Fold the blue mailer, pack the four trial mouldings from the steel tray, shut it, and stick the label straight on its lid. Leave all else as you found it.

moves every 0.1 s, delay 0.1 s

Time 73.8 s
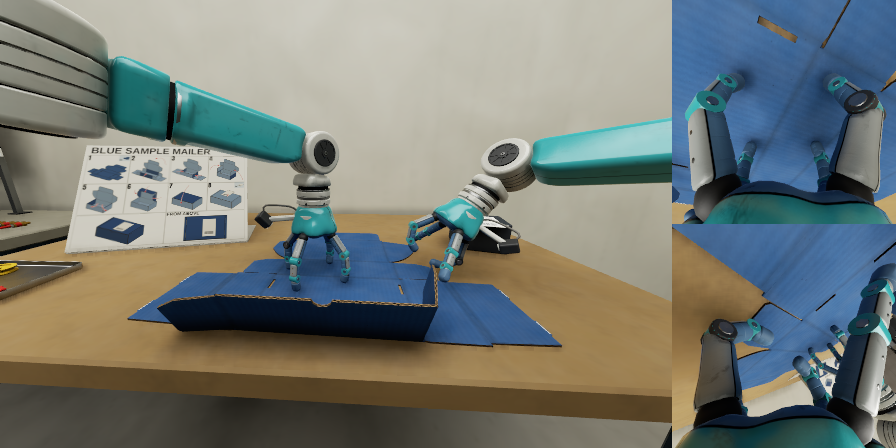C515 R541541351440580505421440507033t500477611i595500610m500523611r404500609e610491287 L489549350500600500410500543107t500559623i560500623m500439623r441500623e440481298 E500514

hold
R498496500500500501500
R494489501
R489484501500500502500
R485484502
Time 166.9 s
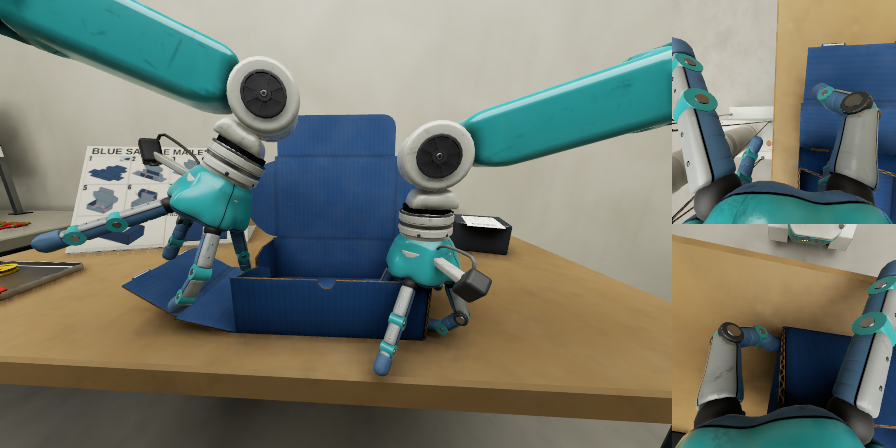C514 R526550315501600500422501562017t500485609i599500606m500516609r402500606e592476296 L451530308449585485440477576082t500547623i597500608m500452623r407500612e414458295 E500514

L493466501e497468490
L496460500r498500498e499465488
L498473501e500478492
L499490501
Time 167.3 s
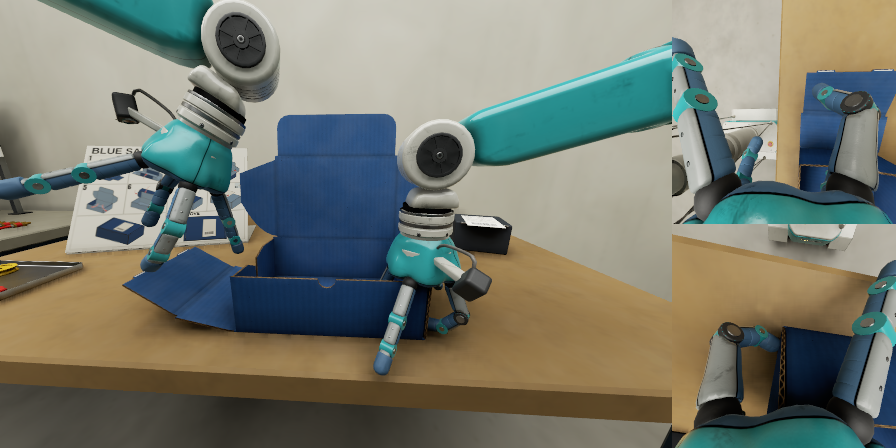C514 R526550315501600500422500562017t500486609i599500606m500516609r402500606e592476296 L448515309449585486440477576082t500547623i597500608m500452623r404500609e413446291 E500514

L500499501
hold
hold
hold
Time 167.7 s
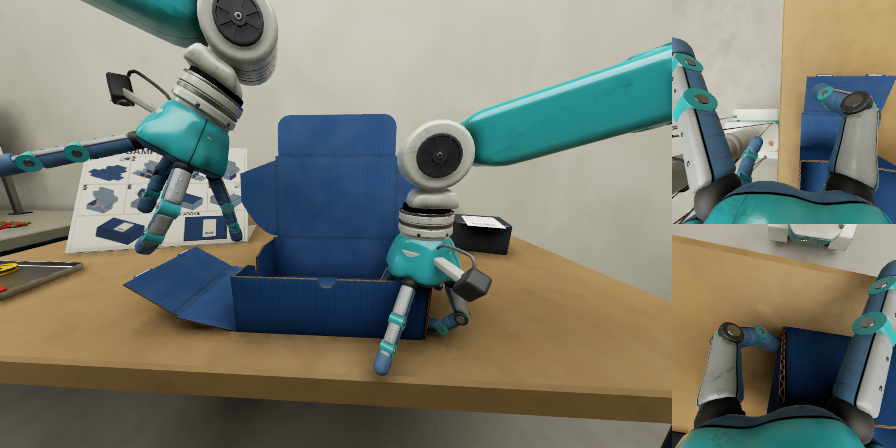C514 R526550315501600500422501562017t500485609i599500606m500516609r402500606e592476296 L448515309449585485440477576082t500547623i597500608m500452623r404500608e413446291 E500514

L479500510502499493500
L458500519505498485500
L448500522506497481500
L450499522506497482500e443504468
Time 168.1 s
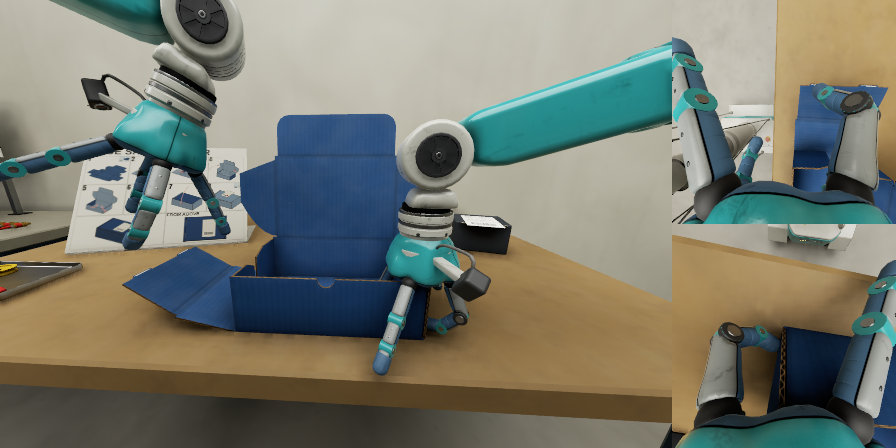C514 R526550315501600500422501563017t500486609i599500606m500516609r402500606e592476296 L435515315465593489434484573082t500547623i597500608m500452623r404500608e394447284 E500514

L451499523506498482500e450506466
Ri501500499 L450502522506498482500e456510467
L453510520505498483500e464514471
L460519519505498486500
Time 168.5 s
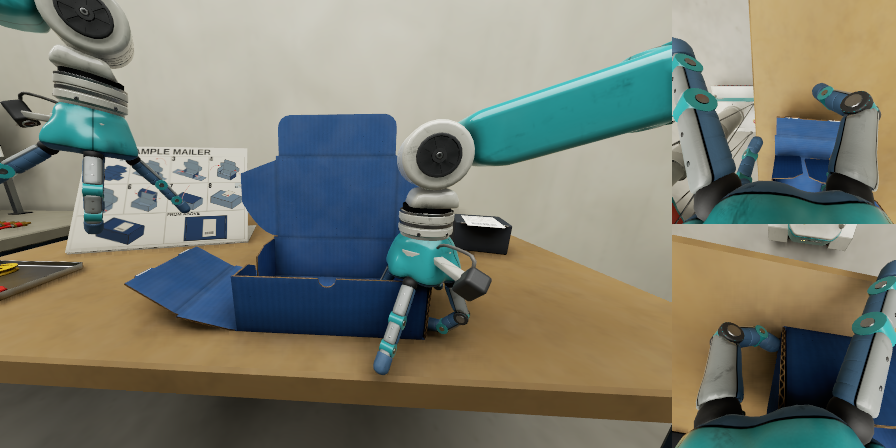C514 R526550315501600500422501563017t500486609i599500606m500516609r402500606e592476296 L416517323488599496429494570082t500547623i597500608m500452623r404500608e375451270 E500514

L474535512503499491500
L489548506
L498554502
L501551501e503519510
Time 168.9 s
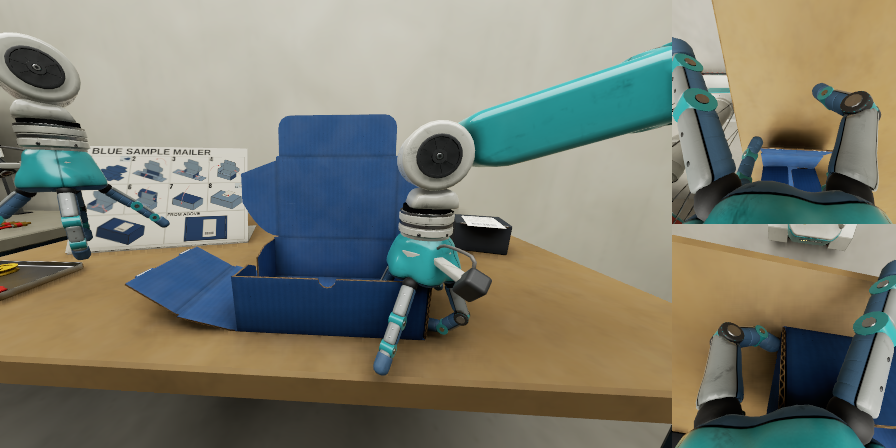C514 R526550315501600500422501563017t500486609i599500606m500516609r402500606e592476296 L407536327499600499428500569082t500547623i597500608m500452623r404500608e371460269 E500514

L501532500
hold
hold
hold
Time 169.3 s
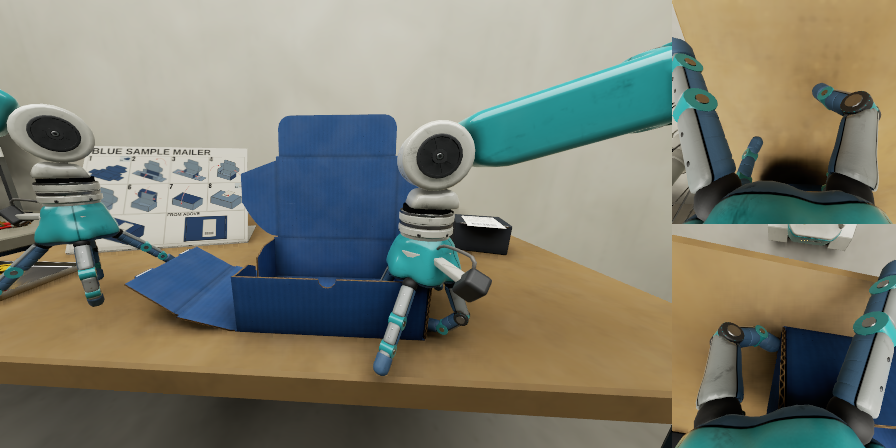C514 R526550315501600500422501563017t500486609i599500606m500515609r402500606e592476296 L407545327499600500428500569082t500547623i597500608m500452623r404500608e372463271 E500514

hold
hold
L520504502500500499500
L537505502
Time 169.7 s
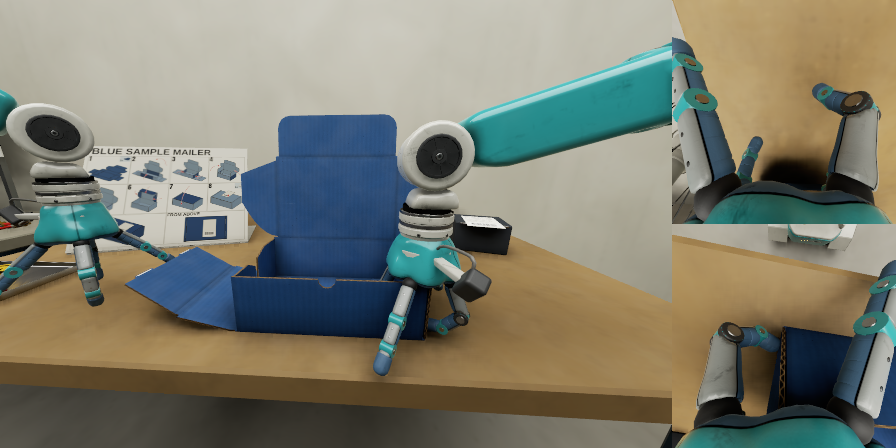C514 R526550315501600500422501563017t500485609i599500606m500515609r402500606e592476296 L410545327500600500428500569082t500547623i597500608m500452623r404500608e373464273 E500514

L533487501500500499500
L519466501
L517462499e506482501
L524469499e511482505
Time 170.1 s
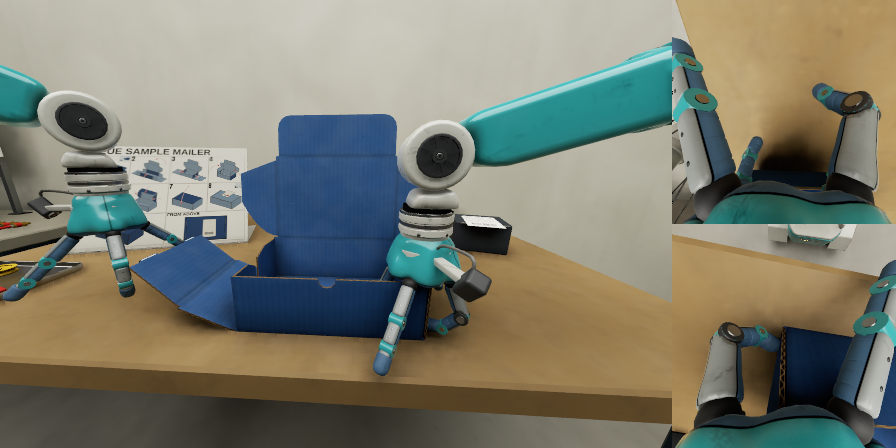C514 R526550315501600500422501563017t500486609i599500606m500515609r402500606e592476296 L421535327501600500428500569082t500547623i597500608m500452623r404500609e377460275 E500514

L531474499e514487509
L535476498e517491512
L539480498e520492514
L542485498e523494516
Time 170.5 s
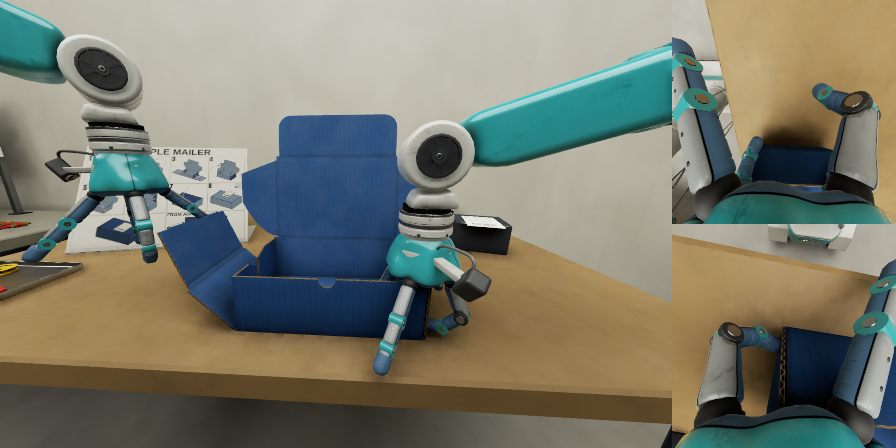C514 R526550315501600500422501563017t500486609i599500606m500515609r402500606e592476296 L433526327501600500428500569082t500547623i597500608m500452623r404500609e384455280 E500514

L545490498500500495500e521496514
L546495498499500490500
L546502498499501487500
L545508498499501485500r499500499
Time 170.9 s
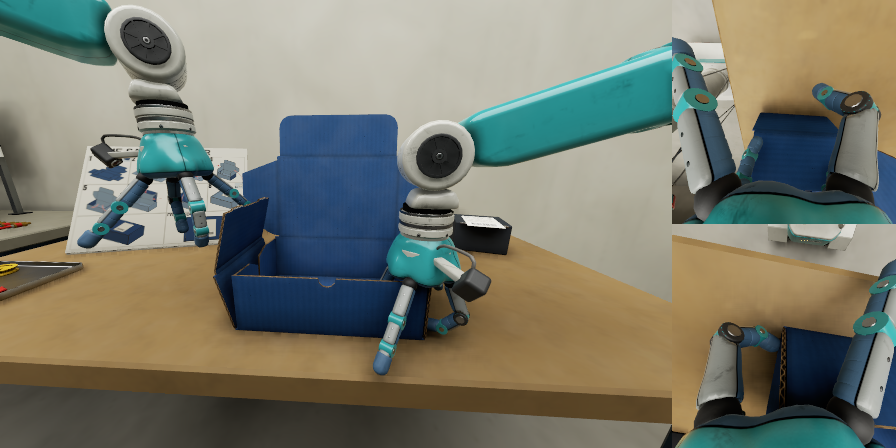C514 R526550315501600500422501563016t500486609i599500606m500515609r402500606e592476296 L453523326510600499428508569082t500547623i597500608m500452623r404500609e391455285 E500514

L540513498499500484500
L533516499499500485500
L525520499500500490500e506517507
L518522500500500497500e511511508
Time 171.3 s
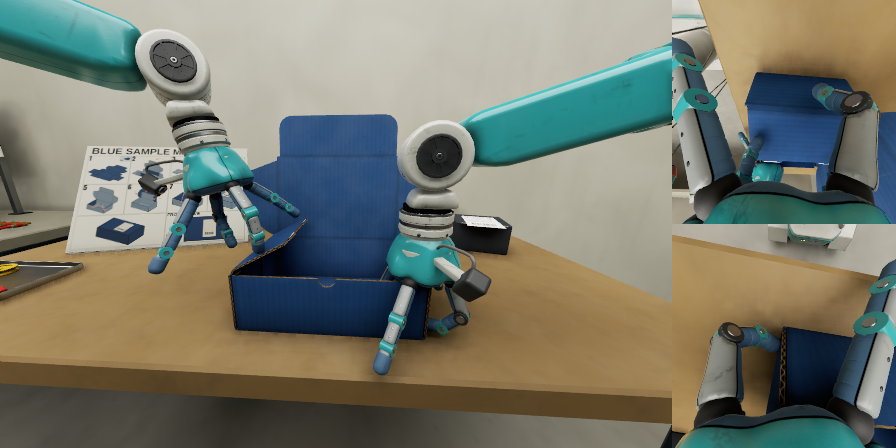C514 R526550315501600500422501563016t500486609i599500606m500515609r402500606e592476296 L470530325532595498432524569080t500547623i597500608m500454623r404500608e394463289 E500514

L513520500500500505500m500497500
L509516500501500513500
L506512500502500517500m500498500
L504508501502500517500
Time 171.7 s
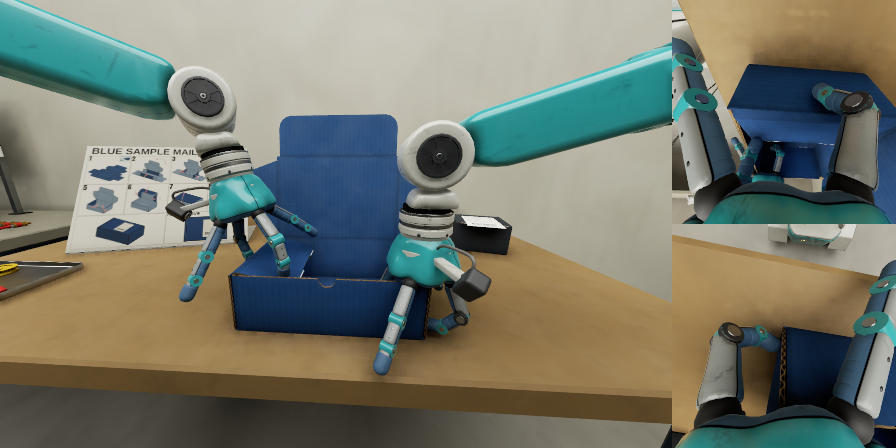C514 R526550315501600500422500563016t500486609i599500606m500515609r402500606e592476296 L474537324518598499429513569084t500548623i597500608m500451623r403500608e404463293 E500514

L502505501501500511500
L501502501500500505500m500501501
hold
hold
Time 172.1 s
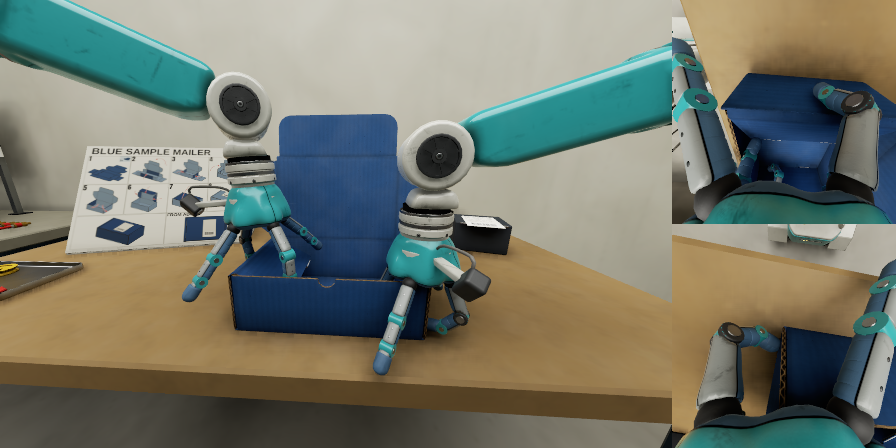C514 R526550315501600500422501563016t500486609i599500606m500515609r402500606e592476296 L474538325508600499428506569085t500548623i597500608m500450623r403500608e409462295 E500514

Lt500496500m500505500r501500501
L499502501501501504500t500491500i498500502m500512499r504500503
L498505502501501507500t500486499i495500504m500520498r505500504
L497505503500501506500t500485498i493500505m500523497r505500504
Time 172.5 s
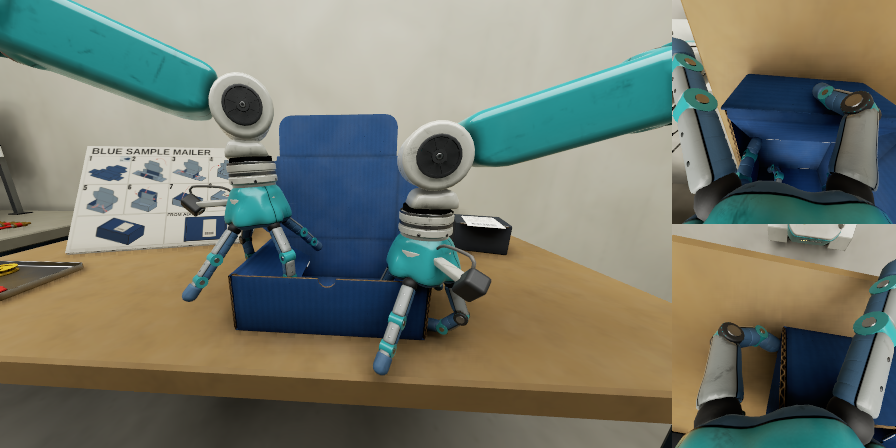C514 R526550315501600500422500563016t500486609i599500606m500515609r402500606e592476296 L474539325502600500428502570074t500544623i595500610m500457623r406500610e411462296 E500514

L497504503500501502500t500484497i494500505m500522495r505500504
L498503502t500485496i495500504m500517496r505500504
L499503501t500487496i494500504m500511497r505500504
L499503501t500488495m500506498r506500504
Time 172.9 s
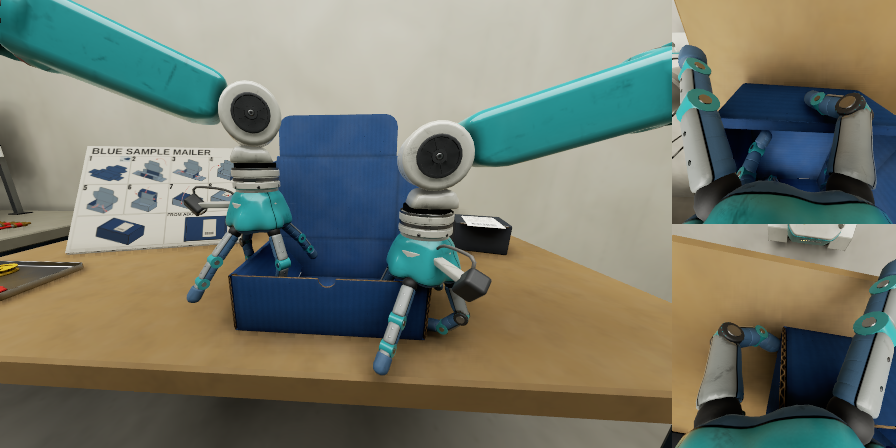C514 R526550315501600500422501563016t500486609i599500606m500515609r402500606e592476296 L472540326500600501429500570049t500536621i589500614m500473620r411500614e412462296 E500514

L499503501499501500500i494500504r506500504
L499504502i494500503m500504498r506500503
L499504502t500493497i494500503m500504497r506500503
L499503501500501499500t500494497r506500503
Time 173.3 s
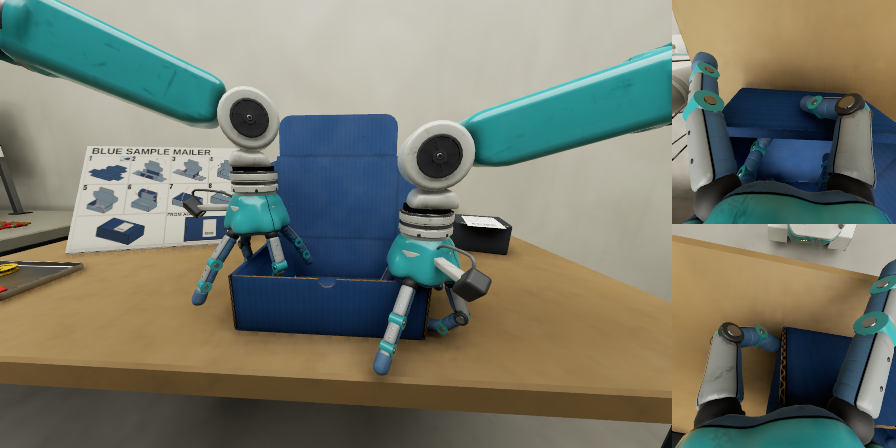C514 R526550315501600500422500563016t500486609i599500606m500515609r402500606e592476296 L471541327500600500429500570042t500530618i582500619m500475619r418500618e411463296 E500514

L499503502500502499500i496500502m500504497r505500503
L499505502t500496498i496500502m500504497r505500502
L499507502e502502501
L498508502t500493496m500512487
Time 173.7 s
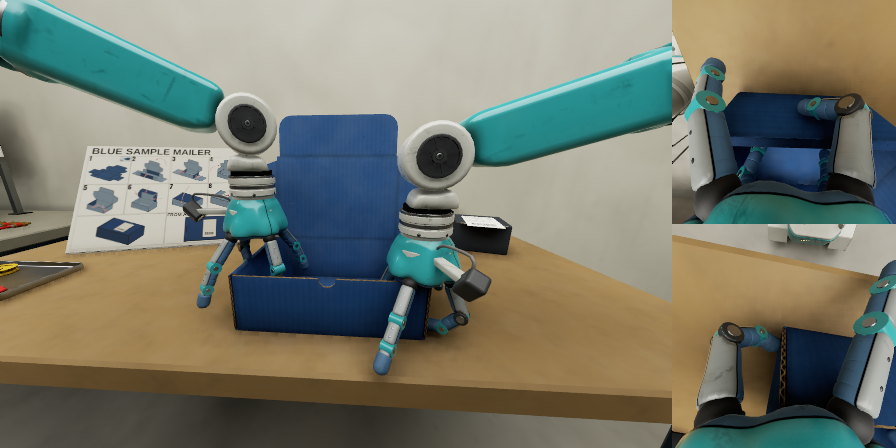C514 R526550315501600500422501563016t500486609i599500606m500515609r402500606e592476296 L471543327501600500430500571038t500527616i577500621m500477617r424500621e411464296 E500514

L498507503t500489490
L497507503500501500500m500509490
L498506502m500503497
L499505502t500489496m500506500
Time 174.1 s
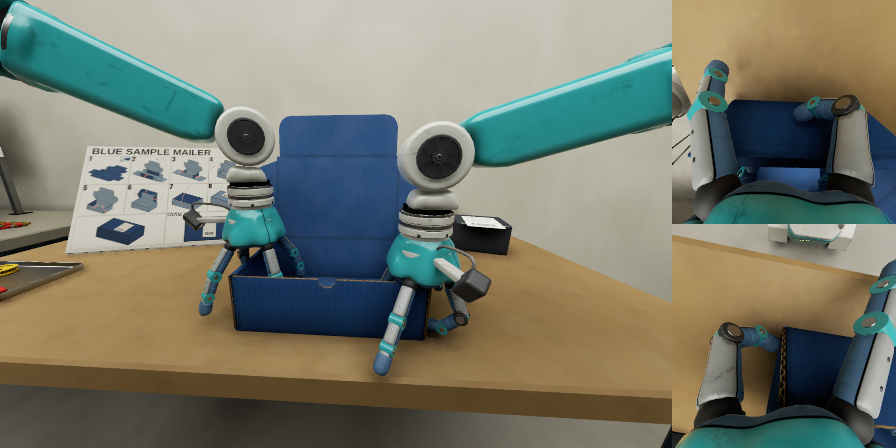C514 R526550315501600500422500563016t500486609i599500606m500515609r402500606e592476296 L469546328501600500430500572025t500522610i575500622m500484606r425500622e411466296 E500514

L499505502
L498505502
L499505502m500509497
L499504501
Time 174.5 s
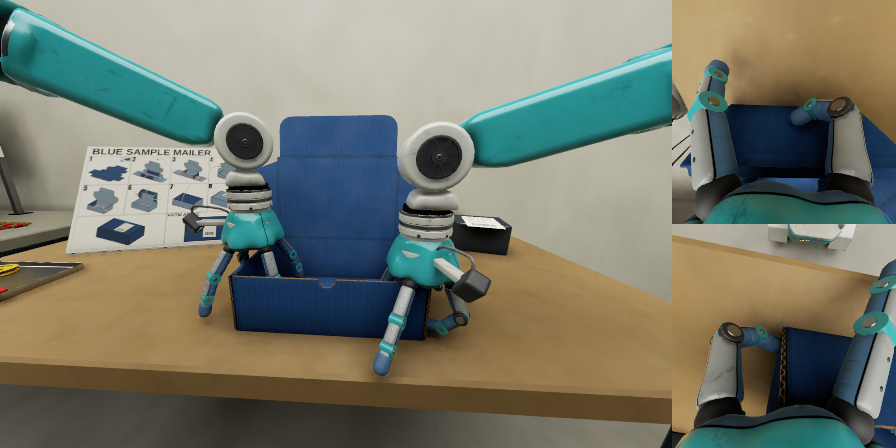C514 R526551315501600500422501563016t500486609i599500606m500515609r402500606e592476296 L468547329501600500430500572020t500516609i575500622m500483609r425500622e410466296 E500514

hold
Lt500494498m500508496
Lm500508496
L501501501499501500500m500509496
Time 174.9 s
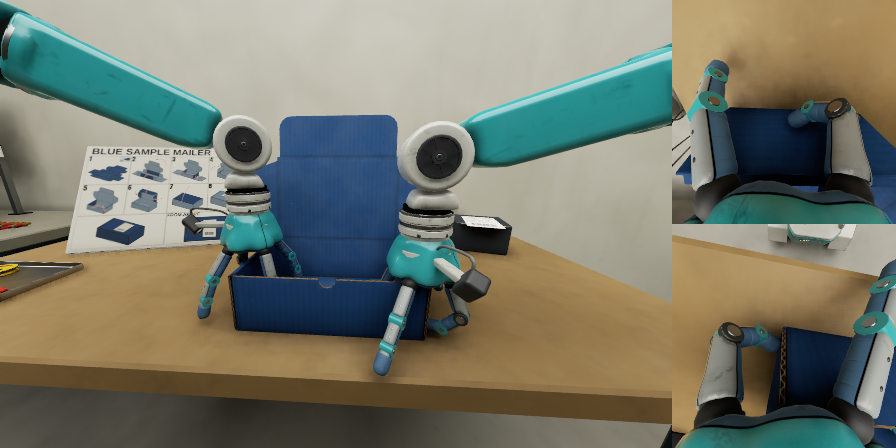C514 R526551315501600500422501563016t500486609i599500606m500515609r402500606e592476296 L468548329500600500430500572015t500515609i575500622m500486609r425500622e410467296 E500514

Lt500494498
L502501500500501500500
hold
hold
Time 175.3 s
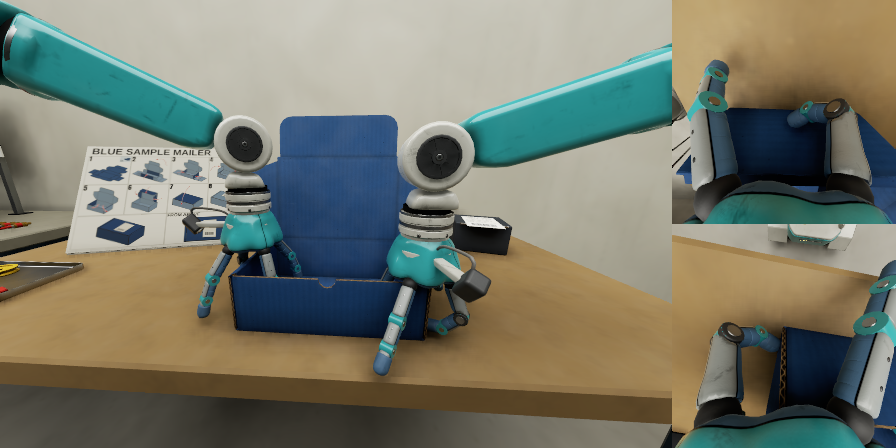C514 R526551315501600500422501563016t500486609i599500606m500515609r402500606e592476296 L468548329500600500430500572015t500515610i575500622m500486609r425500622e410467296 E500514

Li508500496r492500496
hold
Li508500496r492500496
Li508500495r492500495
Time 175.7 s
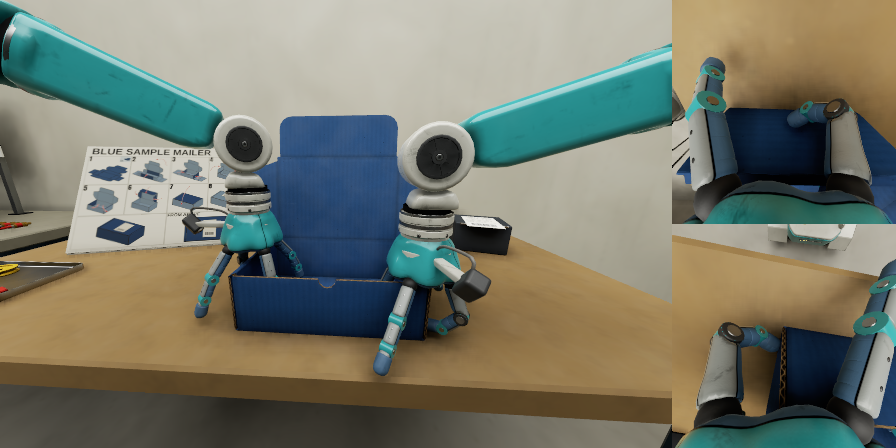C514 R526551315501600500422501563016t500486609i599500606m500515609r402500606e592476296 L468548329500600500430500572015t500514610i582500619m500486609r418500618e410467296 E500514

Li507500495r492500495
Li506500496r492500495
Li506500495r493500495
Li506500495r493500494
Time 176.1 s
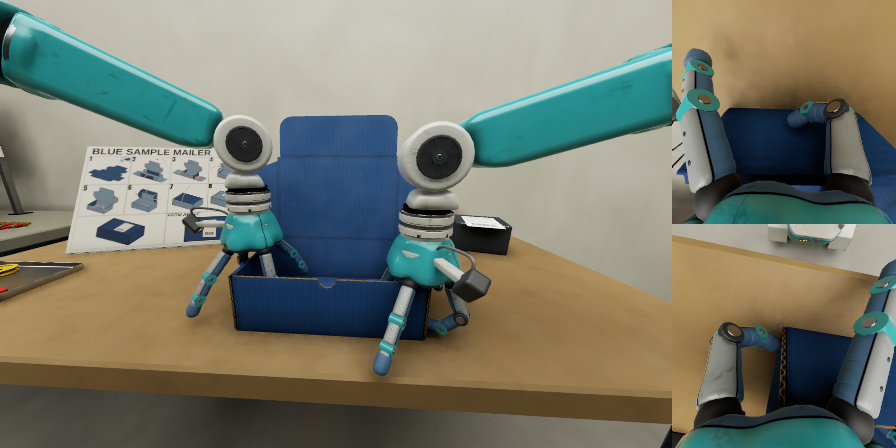C514 R526551315501600500422501563016t500486609i599500606m500515609r402500606e592476296 L468548329500600500430500572015t500514610i589500614m500486609r411500614e410467296 E500514

hold
hold
L501507500
L500511500
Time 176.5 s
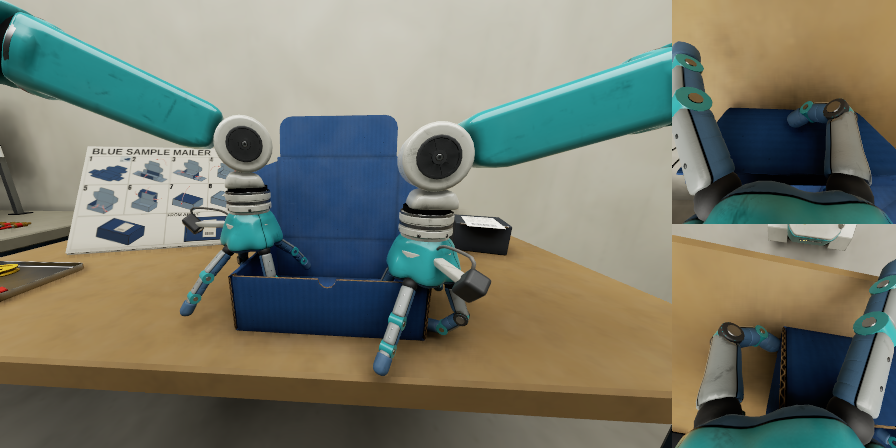C514 R526551315501600500422501563016t500486609i599500606m500515609r402500606e592476296 L468548329500600501430500572015t500514610i594500610m500486609r406500609e410467296 E500514

L500514500
L500516500i504500496r498500498
L500515500m500507497
L500513500
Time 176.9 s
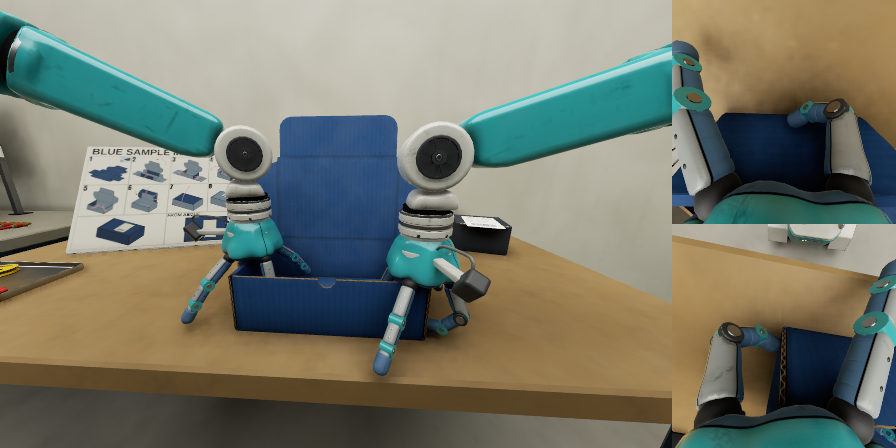C514 R526551315501600500422501563016t500486609i599500606m500515609r402500606e592476296 L468552329500600501430500572015t500515610i595500609m500486609r406500609e411469297 E500514

L500511500i502500498
Lr498500498
Li502500498
hold
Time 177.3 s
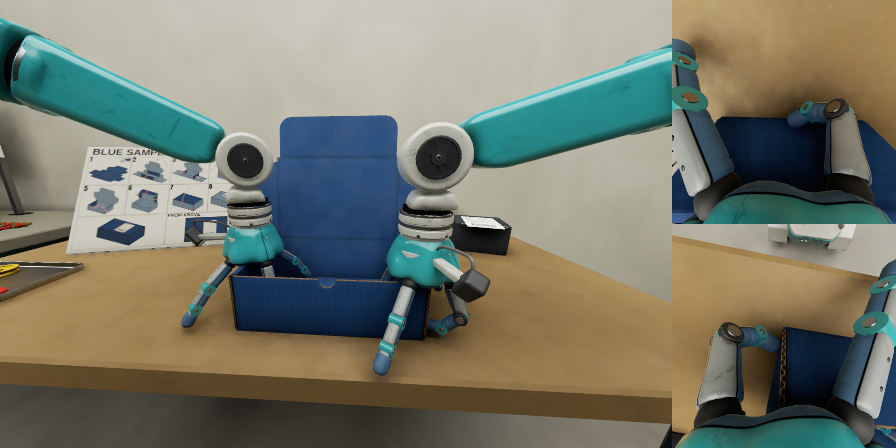C514 R526551315501600500422501563016t500486609i599500606m500515609r402500606e592476296 L468552330500600501430499572015t500514610i595500608m500486609r406500610e411470297 E500514

L500510499
L500513499
L500515499
L500515499
L500515499
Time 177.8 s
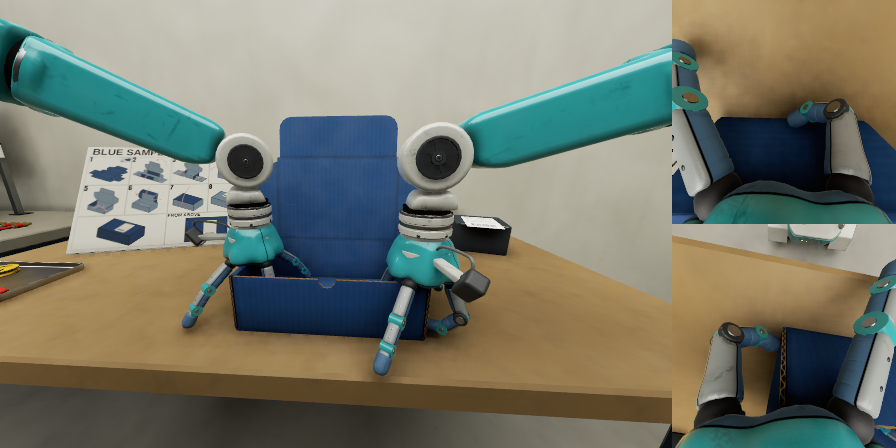C514 R526551315501600500422501563016t500486609i599500606m500515609r402500606e592476296 L468553330500600501430499572015t500514610i595500609m500486609r406500610e411470297 E500514

hold
hold
L500510499
L500506499
L499506499
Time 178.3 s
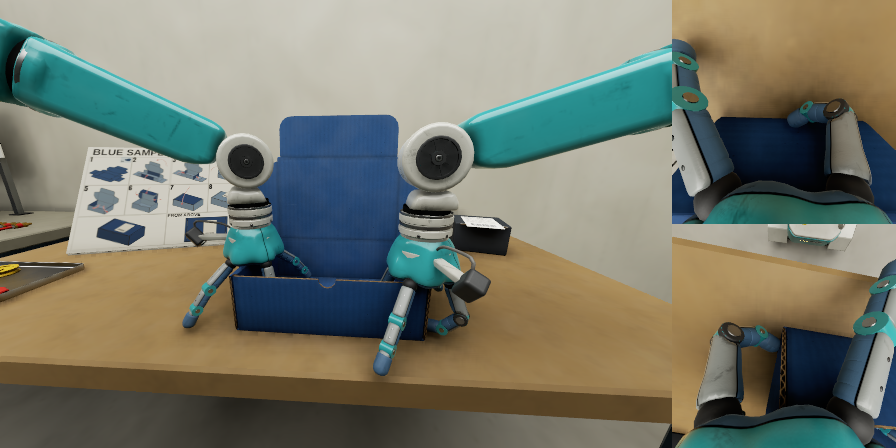C514 R526551315501600500422501563016t500486609i599500606m500515609r402500606e592476296 L468552330500600501431500572015t500514610i595500609m500486609r406500610e411470297 E500514

hold
hold
R502504499
R502497499t500500499m500499500
R501494500t500498500m500501500
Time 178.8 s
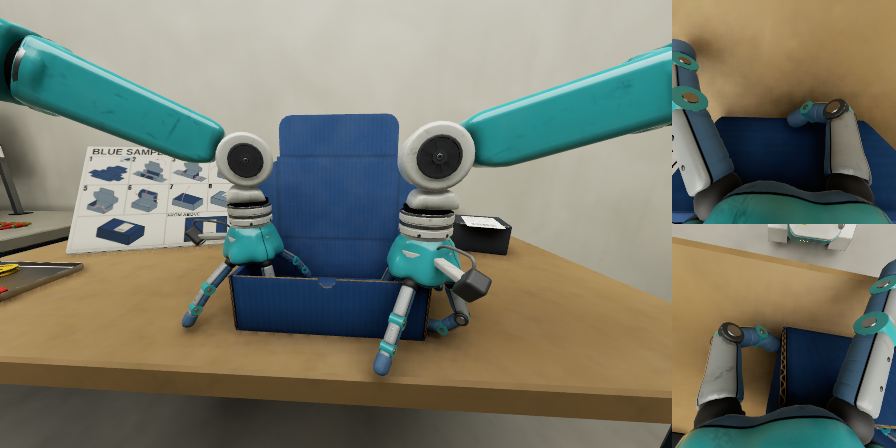C514 R526550314501600499422501563017t500486609i599500606m500516609r402500606e592476296 L468552329500600501431500572015t500514610i595500609m500486610r406500610e411470296 E500514

R499493500t500496501m500503500
R497491501t500495501m500504500
R497488501t500491501i499500501m500509500r501500501
R497481501t500486504i498500502m500519507
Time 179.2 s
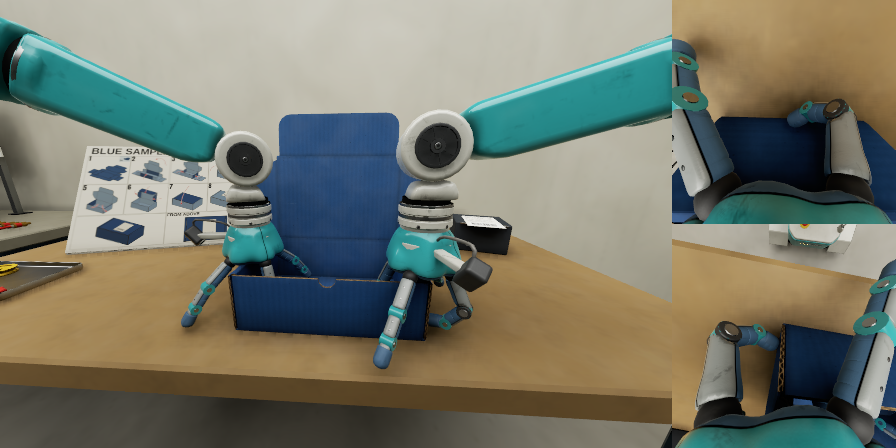C515 R525546314502600499422502563027t500480609i599500606m500521610r402500606e591474296 L468552329501600501431500572015t500514610i595500609m500486610r406500610e410470296 E500514

R497475502t500482510m500531513r502500502e497484500
R497467507500503500500t500478512m500533511
R497461512500506500500t500483509i499500501m500531506
R497459515500507500500m500510502
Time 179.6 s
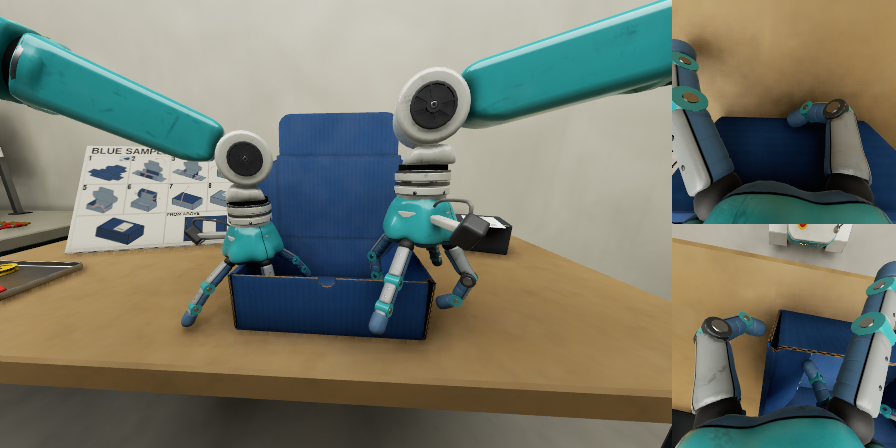C515 R524533317502600499425502566085t500457622i597500608m500555623r403500608e591466296 L468552329500600501431500572015t500514610i595500609m500486610r406500610e410469296 E500514

R498461514500506500500m500495501
R499475508500504500500m500488500
R500491503t500499500m500490500
hold
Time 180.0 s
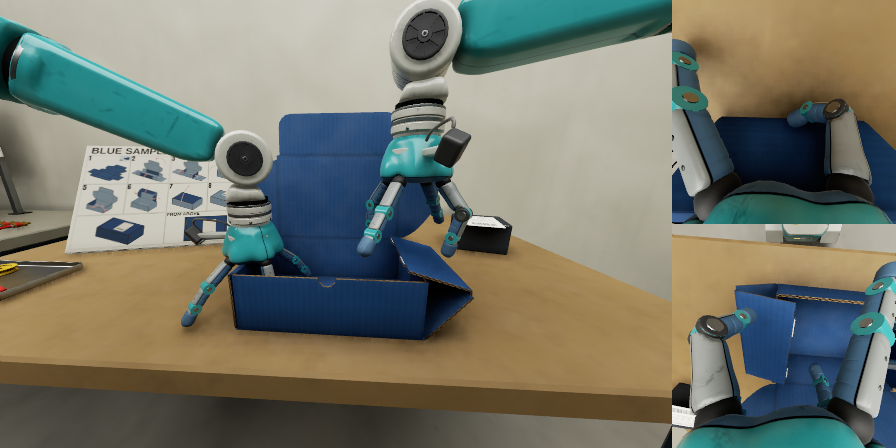C515 R523522321501600499429502570085t500453623i597500608m500552623r404500608e590461295 L468552329501600501431500572015t500514610i595500609m500486610r406500610e410469296 E500514

hold
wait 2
R499500500
R499501500
hold
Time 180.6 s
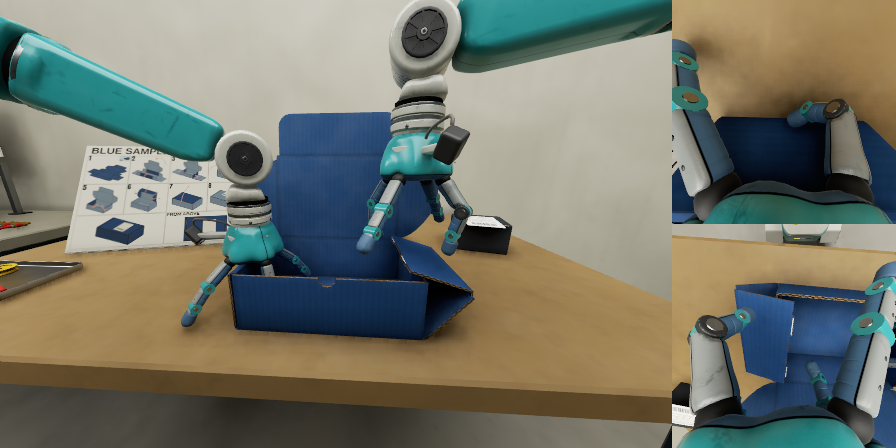C515 R523522321501600499429502570082t500453623i597500608m500548623r404500608e589461295 L468552329501600501431500572015t500514610i595500609m500486610r406500610e410469296 E500514

hold
hold
R503496500502494503500t500501500m500495500
R506492500504487505500
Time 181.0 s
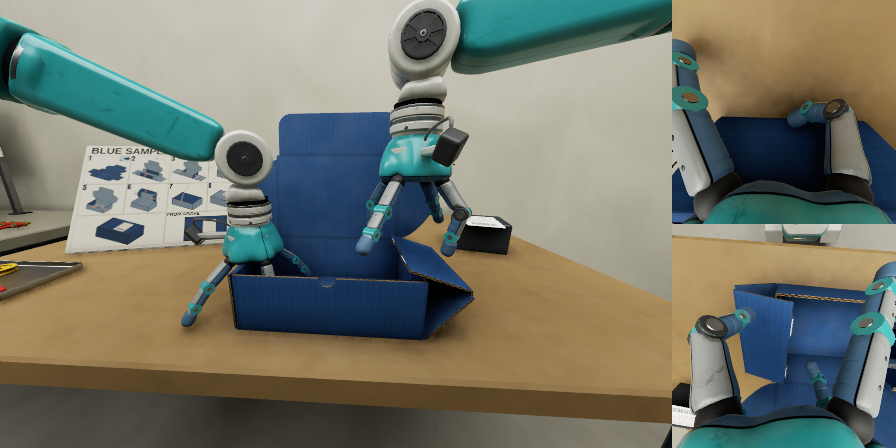C515 R524522321500600500427500568081t500453623i597500608m500548623r404500608e591461295 L468552329501600501431500572015t500514610i595500609m500486610r406500610e410469296 E500514

R508493499506484507500m500496500
R508496499506484507500t500499500m500499500e523498491
R508497500506484507500t500506500i499500501m500492499r501500501
R508497500506484507500t500503500m500499500r500500501
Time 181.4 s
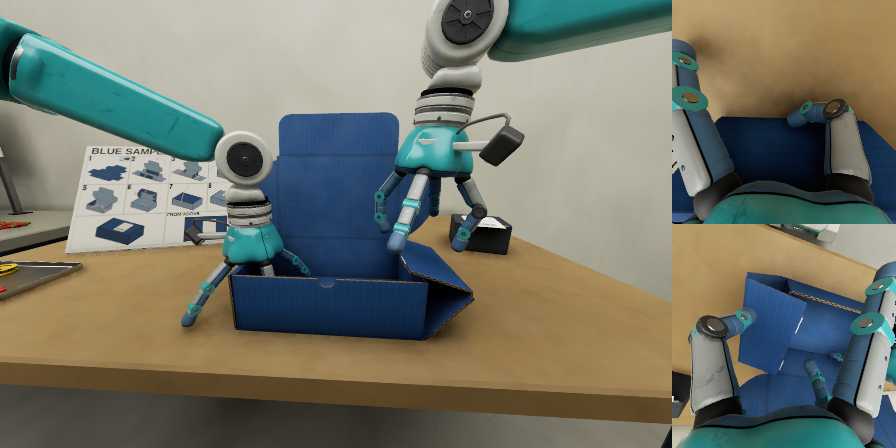C515 R527520321489599508413487548076t500454623i597500608m500543623r404500608e600461291 L468552329501600501431500572015t500514610i595500609m500486610r406500610e410470296 E500514

R508498500506484507500t500506499m500493499r501500501
R508498500506484507500t500499500m500503500r500500499
R507497500506484508500t500499500
R508498500506484508500r498500498
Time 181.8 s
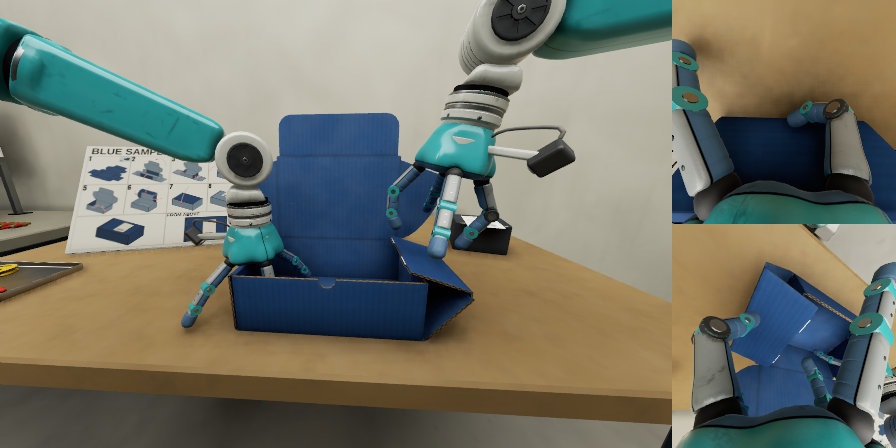C515 R530519321476596513407473524071t500457623i596500609m500541623r406500611e610464287 L468552329501600501431500572015t500514610i595500609m500486610r406500610e410470296 E500514

R508498500506484507500
R508498500506484507500
R508498500505484507500
R508499500506484507500
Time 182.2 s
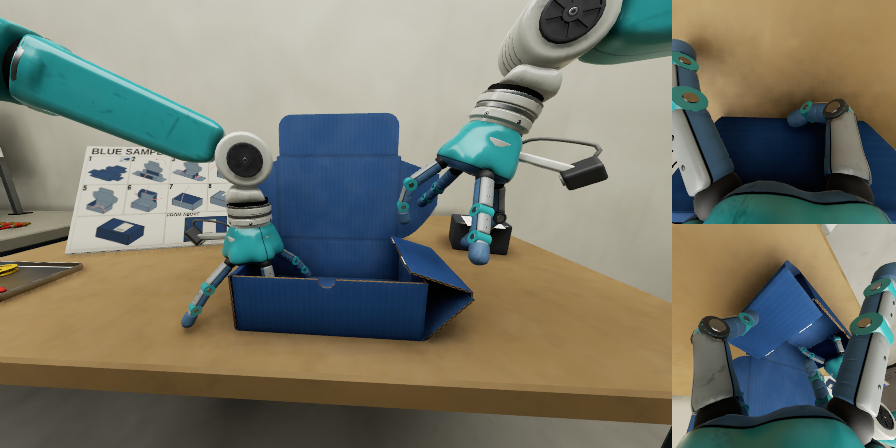C515 R533519321463592513407463499073t500456623i596500609m500543623r406500610e618467282 L468552329500600501431500572015t500514610i595500609m500486610r406500610e410470296 E500514

R507499500506483507500
R507500500506483507500
R507500501506484508500
R507502501506484508500
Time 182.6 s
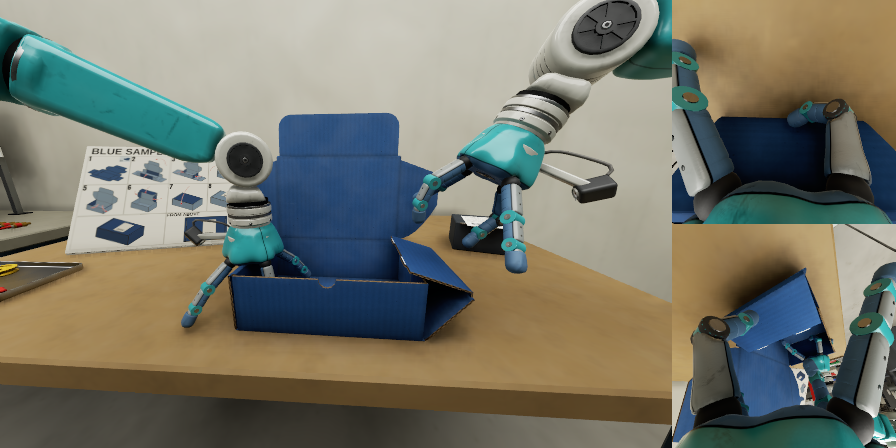C515 R536518321450586511415454473073t500456623i596500609m500543623r405500610e624472277 L468552329501600501431500572015t500514610i595500609m500486610r406500610e410470296 E500514

R507504501506484507500
R506508501506485507500
R501521501505487506500e502516498
R496533500503491504500
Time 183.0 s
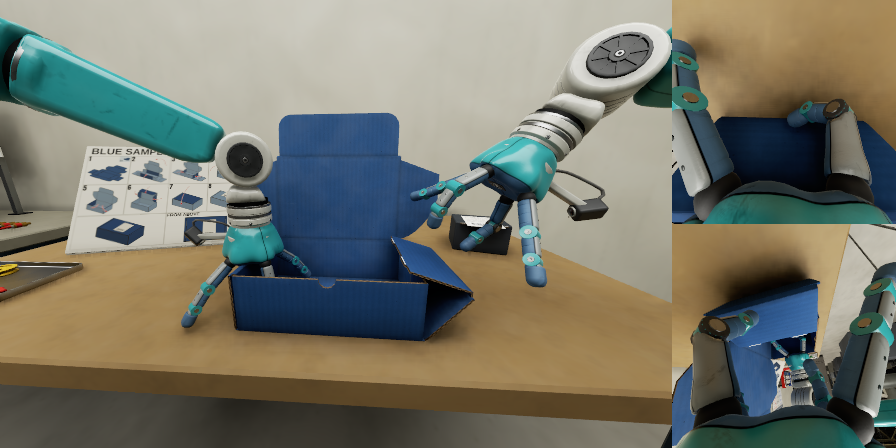C514 R537525321439579505430450450073t500456623i596500609m500543623r405500610e627478274 L468552329500600501431500572015t500514610i595500609m500486610r406500610e410470296 E500514

R494531500502495502500
R494520500
R485506501
R476497502
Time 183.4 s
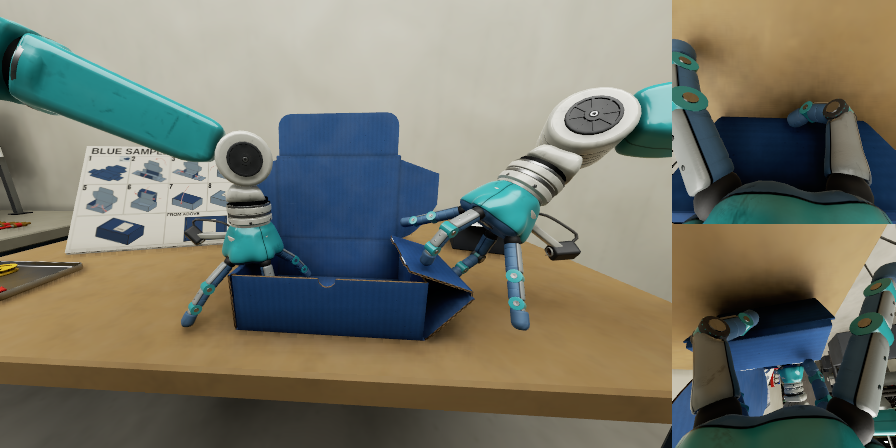C515 R532532321438578504432449447074t500456623i596500609m500543623r405500610e624484276 L468552329500600501431500572015t500514610i595500609m500486610r406500610e410470296 E500514

R473493503
R477492502500500499500
R482494501500499498500
R487496501501499496500
